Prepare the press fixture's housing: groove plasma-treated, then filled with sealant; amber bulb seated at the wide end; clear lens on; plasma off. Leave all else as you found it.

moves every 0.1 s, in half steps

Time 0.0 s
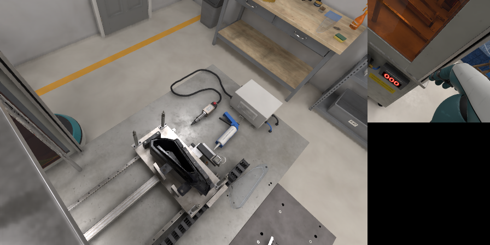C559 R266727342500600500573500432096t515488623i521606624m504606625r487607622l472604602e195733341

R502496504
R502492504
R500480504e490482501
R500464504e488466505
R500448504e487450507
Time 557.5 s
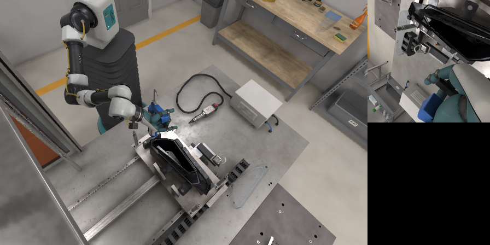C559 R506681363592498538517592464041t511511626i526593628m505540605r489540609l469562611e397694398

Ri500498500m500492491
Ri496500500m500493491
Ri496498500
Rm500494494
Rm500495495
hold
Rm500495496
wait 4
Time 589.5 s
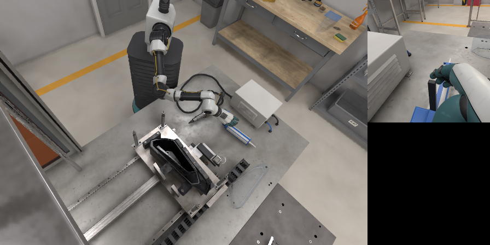C559 R602759422543575551576500435096t515485621i521609623m504607624r487608621l472604602e491741449

R501502506t500504502i500495502m500496501r500496500l500500501
R499500506500502498500t500504502
Rl500499501
hold
Rt500502501i500497501m500499500
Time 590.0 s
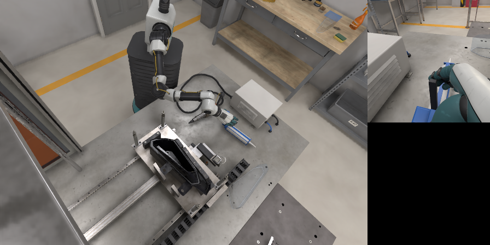C559 R603760423545574550575499434096t515490624i521604625m504603625r487604621l472602604e490741449

Rt500501500i500499500m501500500
Rt500507501i500493501m500495500r500494500l500498501
Rt500506501m500495500
Rt500502501i500494500m500495500r500494500l501500500
Rt500500501i500501500m500495500r500494500l500501499
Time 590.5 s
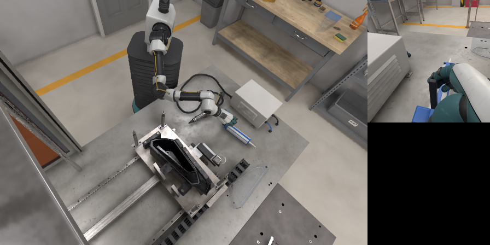C559 R602760423545574550575499434091t515493624i521598625m504598625r487598621l472601604e490741449

Rm500495500r500494500
Rm500495500r500494500l500496502
Rm500495500r500494500l500495503
Rm500495500r500494500l500495502
Rm500499500r500495500l500496502
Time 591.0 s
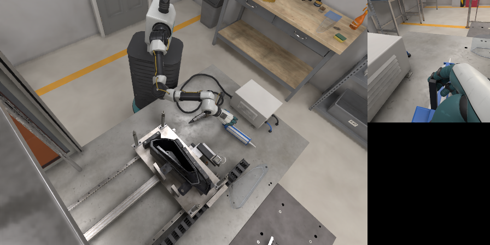C559 R603760422545574550575499434089t515492624i521600625m504592625r487588621l473594607e490741449

Rt500509502i500495501m500498500r500502500
Rt500519503i499490502m500496500
Rt501526503i499486502m500493500
Rm500493499
Rt500518501i500488501m500492499l500499500
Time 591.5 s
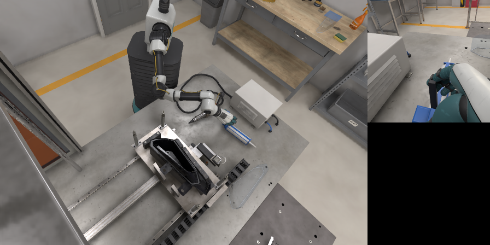C559 R602759423545574550575499434071t515506627i521593627m504590625r487590621l472592608e490741449

Rt500515500m500491499r500499500
hold
Rm500491499
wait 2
R505494507500514502500
R511492511500526504500
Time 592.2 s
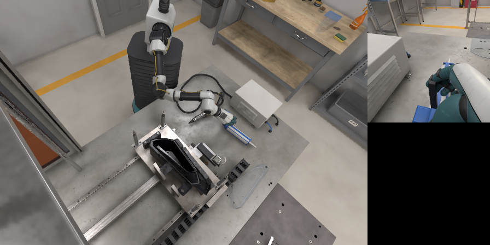C559 R603760422546574550575498434066t515508626i521590627m504588625r487589621l472591608e490742449

R517490516502536504500t502514499i499491500m500490499r500498500l500497501
R519490516500540504500
R519490516500542502500
R517490516500542502500t505515499i499491500m500488499r500497500l500497500
R515490511500542502500
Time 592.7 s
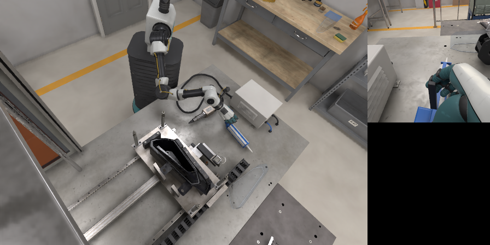C559 R608759425558575533549500413064t512509625i521588626m504587625r487587621l472587609e495753457

R515490509500542502500t506516499i499491499m500488498r500497500l500498500
R515490507500542502500
R516492505500542502500
R516494503500542500500
R516494501500542500500
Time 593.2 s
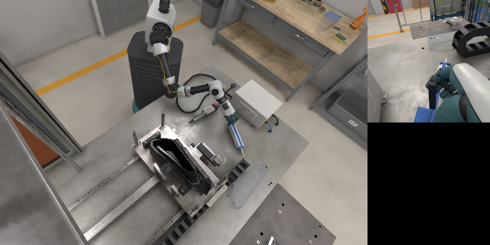C559 R612758425565575512518500402063t514509625i521586626m504586625r487584621l472585609e510762470

R514494499500542500500
R514494497500542502500
R514496495500542502500
R516494495500542500500t506517499
R517494493500542500500
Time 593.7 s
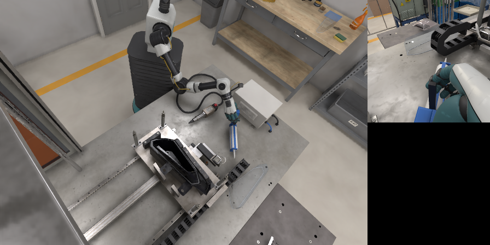C559 R616759423565576492487500401062t514509625i521586626m504586625r487584621l472585609e526763483

R515494491502542500500
R515494489502542500500
R515494485502542500500
R516494483500542500500
R516494481500542500500
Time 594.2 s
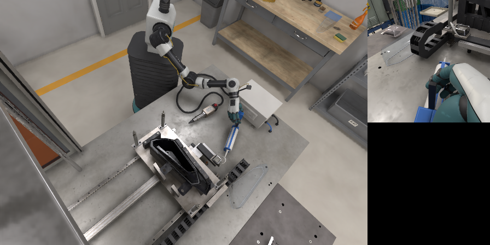C559 R621759419558576469453500412062t514509625i521586626m504586625r487584621l472585609e540755491

R516494481500542500500
R516494481502540500500
R509496489502532498500
R505500494502520498500
hold
